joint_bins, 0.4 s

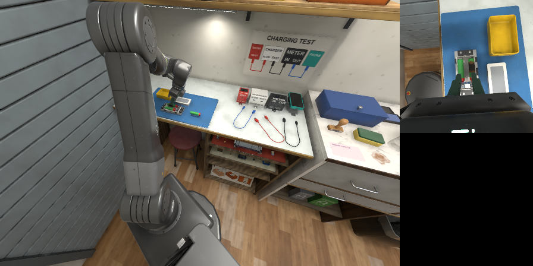R joints 47 40 74 25 61 -86, 462 -390 81, 35 18 -92, 47 -88 0, 23. Torso joints 428. Base. Camera -115 -54 602, 44 -43 -79, -70 -72 0

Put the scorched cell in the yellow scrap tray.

123 137 120 128 125 132 54 128 128 128 128
